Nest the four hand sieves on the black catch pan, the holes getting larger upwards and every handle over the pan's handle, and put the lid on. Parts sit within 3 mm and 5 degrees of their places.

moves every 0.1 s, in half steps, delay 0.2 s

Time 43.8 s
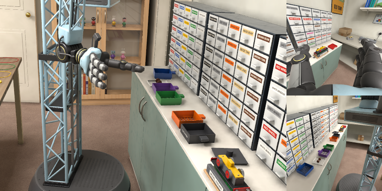C520 R486584529576507435435497424152t500408676i530590678m500590678r470590678e444463571

hold
R500500500
R503500503
R510502504501498501500
R516504506503498500500
R522504509504498501500
R528506511504496501500e524496503
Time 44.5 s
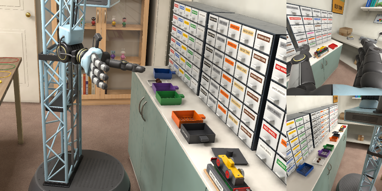C520 R488584529576508436436497423152t500408676i530590678m500590678r470590678e445463571

R535506515504496501500e530496503
R541508518507496501500e534496504
R545510522509494502500e536494505
R550512526509492502500e540494506
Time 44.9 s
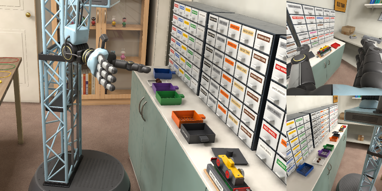C520 R495586532578511438438500422152t500408676i530590678m500590678r470590678e451462572

R554512530510494504500e546494509
R560514532511494502500e550492510
R563514538513492504500e553492513
R565516542513490504500e555492514
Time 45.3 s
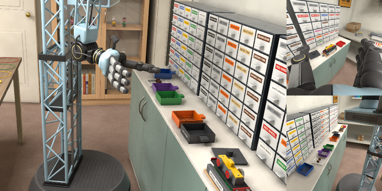C520 R508589539581518444443506418152t500408676i530590678m500590678r470590678e460461573

R566516546512490505500e558492517
R568518550513490506500e561492519
R568518556515490508500e561490522
R570518560515490508500e565490526
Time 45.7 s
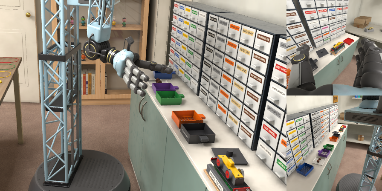C520 R522593550584526452448511415152t500408676i530590678m500590678r470590678e472460577

R569520564515490508500e567492528
R567520569515490508500e567490530
R566518573515490508500e567490533
R562520577516490509500e567488536
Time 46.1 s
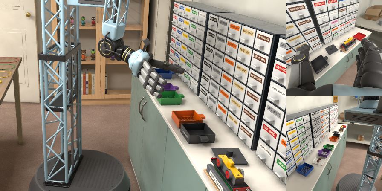C520 R535597562585534461453517413152t500408676i530590678m500590678r470590678e486458582

R560520580515490511500e569488540
R557520583515488511500e565488542
R553520585515488511500e565488545
R547520588515490511500e562488545
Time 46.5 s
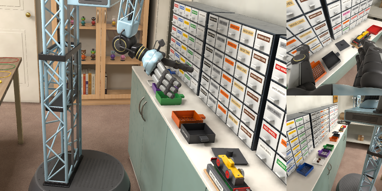C520 R548602579585543471458524412152t500408676i530590678m500590678r470590678e500456591

R544518588513490512500e559488548
R539518589513490512500e558488549
R535516590512490514500e555488552
R530516589512490514500e552488552
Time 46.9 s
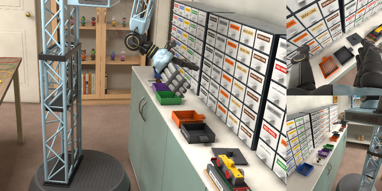C520 R558607601583554484463530412152t500408676i530590678m500590678r470590678e513454601

R526516585512490514500e548488551
R520516585511490512500e545490551
R514514583511492512500e542490552
R511512580509492514500e540490552
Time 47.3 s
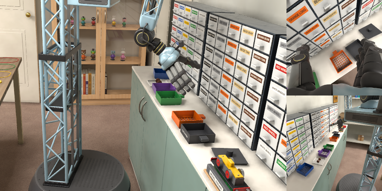C520 R562610617579561493466534412152t500408676i530590678m500590678r470590678e524452612

R510510576508492512500e537490549
R507510573508492512500e534492549
R504510568506494511500e531492546
R502508564506494511500e527492545
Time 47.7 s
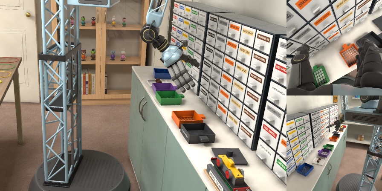C520 R564612634573568501467536413152t500408676i530590678m500590678r470590678e532451622

R498508560506494511500e524494543
R496508553505494510500e520494537
R495506547503494508500e519496536
R497506543505496507500e517496532
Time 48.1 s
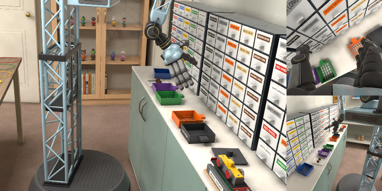C520 R564614646568573507468537413152t500408676i530590678m500590678r470590678e537449631

R496504537505496507500e513496525
R495504533503496505500e511496521
R494502524502498504500e508496518
R495502520502498504500e507496517
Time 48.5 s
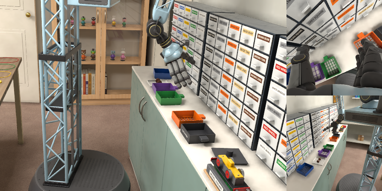C520 R563615655564576511469538413152t500408676i530590678m500590678r470590678e540449637

R498502514e505496510
R499502507
hold
hold
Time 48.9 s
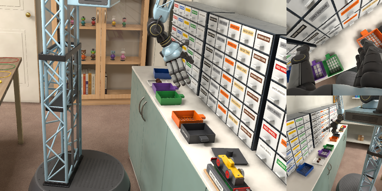C520 R562616658562577512469538413152t500408676i530590678m500590678r470590678e541449639

R497502521500498503500t500501500i500499500m500499500r500499500
R495508544t500503500i500498500m500498500r500498500
R493514574496496504500t500504502i500498501m500498501r500498501e536516562
R488518597493492505500t500500499i500499500m500499500r500499500e547520591
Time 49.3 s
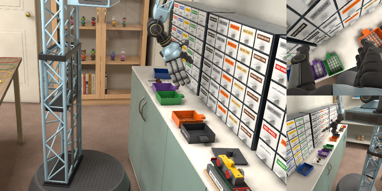C520 R561617664561578512470537412152t500410676i530589678m500589678r470589678e543449642

R486518614492490506500t500501500e548522611
R484520620490490508500t500506502i500497501m500497501r500497501e543522619
R485522621490490508500t500500499i500500499m500500499r500500499e537520627
R485522621492490506500t500501500i500499500m500499500r500499500e530520632
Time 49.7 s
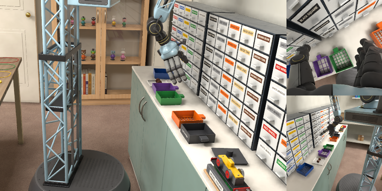C520 R558621685557581512474532409152t500412677i530587679m500587679r470587679e552454663

R487520623492490506500t500505502i500498501m500498501r500498501e521516635
R484520623490488508500t500499500i500501500m500501500r500501500e512512637
R484522623490488508500t500498498i500500499m500500499r500500499e502510639
R487522623489488506500t500497498
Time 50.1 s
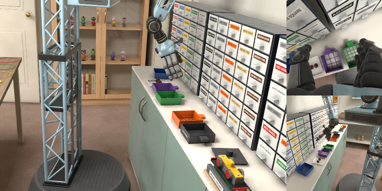C520 R555625710552585511480524405148t500414678i530586679m500586679r470586679e557457692

R487522623490490505500
R484520623490490505500e476506632
R484520620490490505500e467502632
R484520623489488506500e457500631
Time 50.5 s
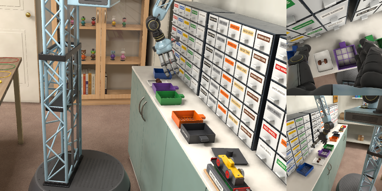C520 R552630736548587508487517402151t500412676i530586678m500586678r470586678e554460720

R484522623489488506500e452502626
R484522623490490505500e446504620
R485520621490490505500e438504617
R485520621490488505500e432504614
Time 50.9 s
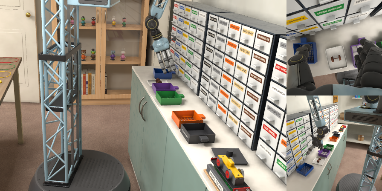C520 R548635762544590505494509401151t500412676i530586678m500586678r470586678e544460747

R485520618489488503500
R485518610490490502500
R487514593
R492510571499498501500
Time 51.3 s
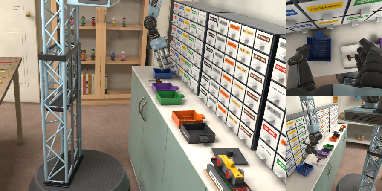C520 R545640787541591502502501400151t500412676i530586678m500586678r470586678e528462770

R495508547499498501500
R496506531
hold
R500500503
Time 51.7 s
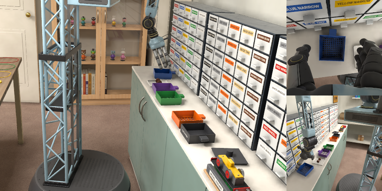C520 R543642798540592501504499400151t500412676i530586678m500586678r470586678e521464778

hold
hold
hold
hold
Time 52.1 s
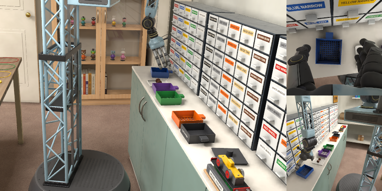C520 R543642799540592501504500400151t500412676i530586678m500586678r470586678e521464778

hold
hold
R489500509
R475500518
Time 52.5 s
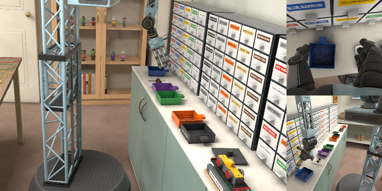C520 R543642799540592501504500400151t500412676i530586678m500586678r470586678e521464778

R461498532e470502527
R454498536e462502533
R455500535e463502532
R462500528
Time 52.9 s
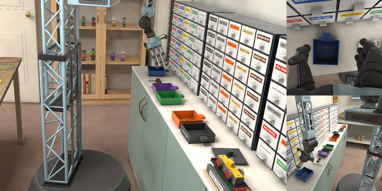C520 R536642805540592501504500400151t500412676i530586678m500586678r470586678e516464783

R471500520
R484500512
R492500506
hold
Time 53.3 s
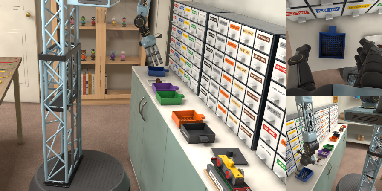C520 R530642809540591501504499400151t500412676i530586678m500586678r470586678e512465787

hold
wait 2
R501520501t500504500i500496500m500496500r500496500
R504544504t500507500i500492500m500492500r500492500
R510564504t500510500i500490500m500490500r500490500
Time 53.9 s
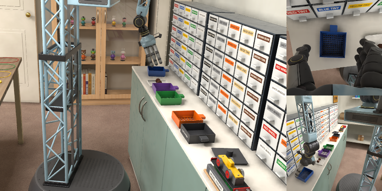C520 R529643810540592501504500400149t500413676i530585678m500585678r470585678e512466787

R513572504t500510500i500490500m500490500r500490500
R510560501t500508500i500490500m500490500r500490500
R506540500t500506500i500489500m500489500r500489500
R504520498t500506499i500489500m500489500r500489500
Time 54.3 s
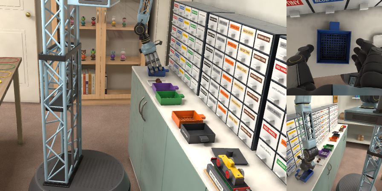C520 R532657811540592501504499400125t500424676i530572678m500572678r470572678e514480789

R501506499t500507499i500495500m500495500r500495500
Rt500505500i500495500m500495500r500495500
Rt500502501i500498500m500498500r500498500
Rt500508503i500494501m500494501r500494501
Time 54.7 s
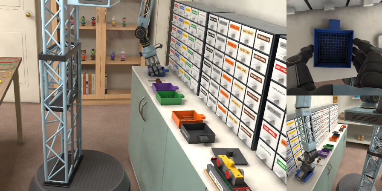C520 R532660811540592501504500400113t500427676i530564678m500564678r470564678e515482789

Rt500514503i500493501m500493501r500493501
R500498500t500514502
R500484500t500517501i500489500m500489500r500489500e492482503
R501464496i500488500
R504444474
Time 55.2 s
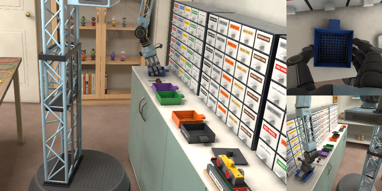C520 R532659811540592501504500400111t500429677i530563678m500563678r470563678e514481789

R509436449500504500500i500489500
R515442417500510500500
R518456396500518500500
R519470383500522500500e548468444
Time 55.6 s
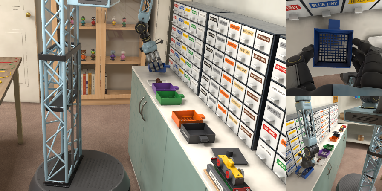C520 R534646801540591500501500400111t500428676i530562678m500562678r470562678e518469783

R519476380500524500500e545476444
R522480380500524500500
R520482379497524500500
R520482379497526500500
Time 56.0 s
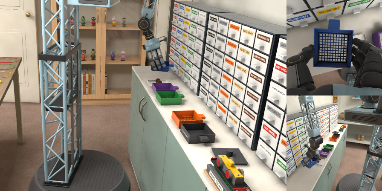C520 R537641779540592495486501401111t500428676i530562678m500562678r470562678e529463769

R521482381500526500500
R522482380500524500500e544486424
R520484379499524501500
R519484380499524501500
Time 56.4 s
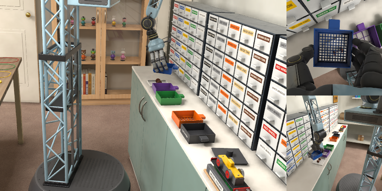C520 R543637750538592487466500406111t500428676i530562678m500562678r470562678e540460753

R521482381500524500500
R520482379499524499500
R520482379499524499500e525482418
R519482380499524501500
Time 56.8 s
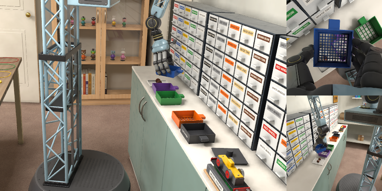C520 R546634728535592481452500412111t500428676i530562678m500562678r470562678e548457734

R521482381499524501500
R522482380500526500500
R520482379499526499500
R519480380499524499500e502476413
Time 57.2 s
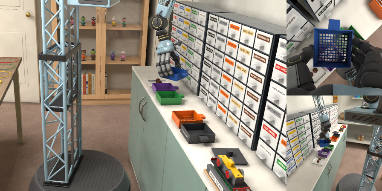C520 R551630702531592475437499422111t500428676i530562678m500562678r470562678e552452714

R521480381500524500500e498474418
R522482380499524501500
R520486379499524501500
R522490380500524500500
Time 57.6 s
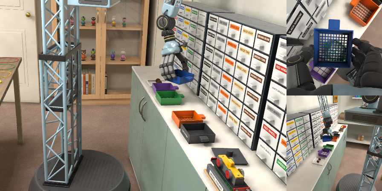C520 R556626673525592469423499437111t500428676i530562678m500562678r470562678e553447696

R522494380499524499500
R520502379499524499500e495502434
R521508381500524500500e497510441
R521514381500524500500e500518443
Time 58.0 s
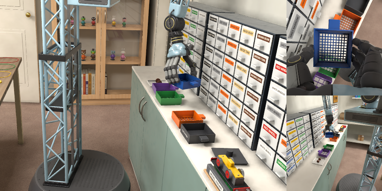C520 R560625651520592465414499449111t500428676i530562678m500562678r470562678e551446679

R521518381500524500500e503526449
R522526383500524500500e508538456
R521532384499524499500e511546461
R520536391499520499500
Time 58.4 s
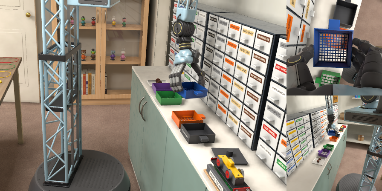C520 R564629625513592463406499466111t500428676i530562678m500562678r470562678e552451668

R517538400499516499500
R515534417500510500500
R511528434
R508518456
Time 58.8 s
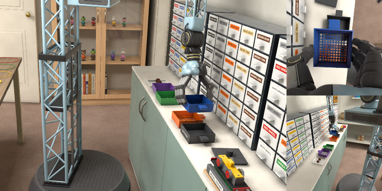C520 R568638601507592461402499480111t500428676i530562678m500562678r470562678e554463660

R503512473499500499500
R504504487
hold
hold
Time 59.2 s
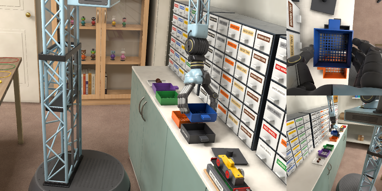C520 R570641594507592461402499480111t500428676i530562678m500562678r470562678e554467656

hold
hold
hold
hold
R496508486
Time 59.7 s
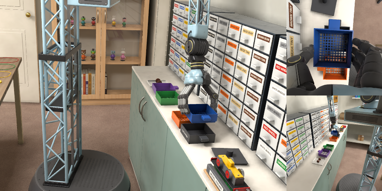C520 R570641594507592461402499480111t500428676i530562678m500562678r470562678e554467655

R493516469
R489526455
R490532454499500499500
R494528468
R496522486
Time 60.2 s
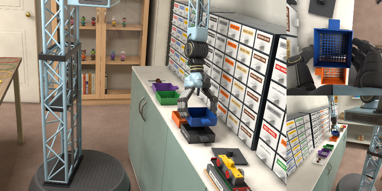C520 R568646586507592460402499480111t500428676i530562678m500562678r470562678e553472648

R500514497
R500512500
R500514500
R500514500
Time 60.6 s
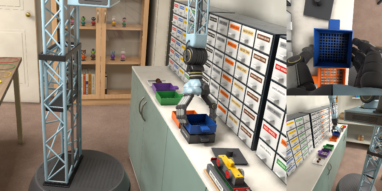C520 R568650584508591460402500480111t500428676i530562678m500562678r470562678e552475645

hold
hold
hold
R500502500t500512501i500493500m500493500r500493500
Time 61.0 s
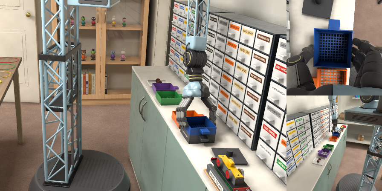C520 R568652584508591460402500480111t500428676i530562678m500562678r470562678e552477644

Rt500504500i500498500m500498500r500498500
Rt500499500i500501500m500501500r500501500
hold
Ri500501500m500501500r500501500
Rt500500501i500501500m500501500r500501500
Rt500498500i500503500m500503500r500503500
R500496500t500495500i500508500m500508500r500508500
R500478500t500493500i500511500m500511500r500511500
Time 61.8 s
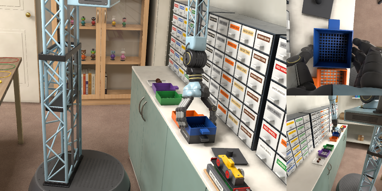C520 R568652584508591460402500480116t500425676i530564678m500564678r470564678e553477644

R500458503501500499500t500493500i500512500m500512500r500512500
R498440514507500501500t500494500i500511500m500511500r500511500
R496434529519500503500t500491500i500511500m500511500r500511500
R498446541536500508500t500492501i500510500m500510500r500510500
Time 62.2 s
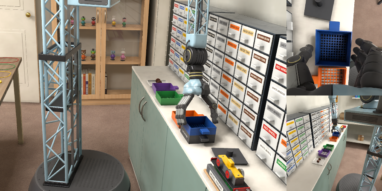C520 R568644585508592462402500480138t500417676i530579678m500579678r470578678e551469645

R498464550552500511500t500495501i500505501m500505501r500505501
R500482554559498512500t500497500i500504500m500504500r500505500e471480452
R500492557562498512500t500498499e471506439
R499508555563500514500t500498499e475534432
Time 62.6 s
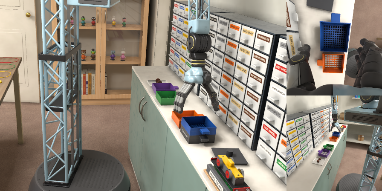C520 R568636596502600492402500480152t500409677i530589678m500589678r470589678e545459639

R499522552560500514500i500501500m500501500e480566426
R498532547550500510500e485574436
R498534538537500507500
R497528530521500503500
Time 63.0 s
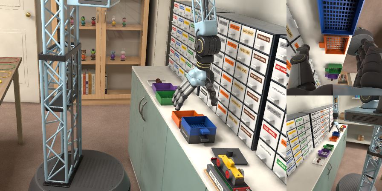C520 R567638607493596528402499479152t500408676i530591678m500590678r470591678e542469627

R498522520
R499512510
hold
hold
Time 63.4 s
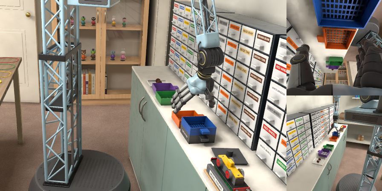C520 R567643613491591541402500479152t500407676i530591678m500591678r470591678e542475624

R500500500
hold
hold
hold
R497518506
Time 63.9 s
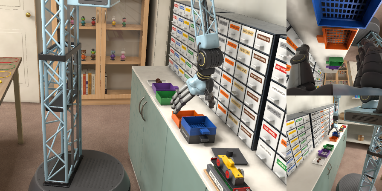C520 R567643613491591541402500480152t500407676i530591678m500591678r470591678e541475624

R496538513
R497554516
R498558514
R495552512
R499538507
